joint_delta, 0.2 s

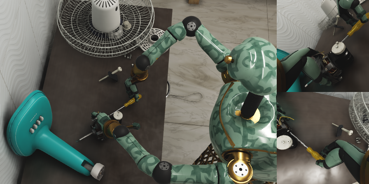R joints 122 37 40 96 110 52 -86, 425 -167 48, -25 50 -83, 60 -59 -54, 11, tips 12 26 105, 17 49 106, 3 50 105. L joints 92 10 73 62 92 29 -172, 531 -36 48, 13 -11 -99, -68 72 -17, 71, tips 3 1 103, 19 -84 106, 4 -81 105. Torso joints 569. Camera 373 715 1615, 2 -50 -86, -100 -9 3

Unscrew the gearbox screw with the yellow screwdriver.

R597363401673219462876490t506517495i500486494m500497499 L493499500499499493496485t511452490i498531502m500517499
